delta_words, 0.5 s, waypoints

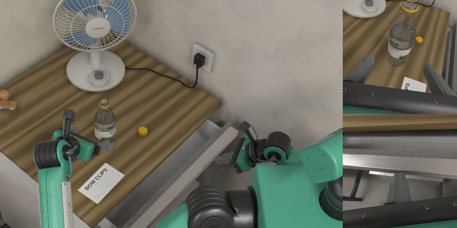R 258 1251 905, -69 69 22, 37 8 92, 0. L -140 1118 866, 33 58 74, 91 0 -41, 92. Camera 2150, 6 75 65, 100 -8 0

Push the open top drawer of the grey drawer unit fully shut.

R left 20 down 60 near 20 tipaway 3 ccw 4 tipright 5 open 1 L right 0 ccw 1
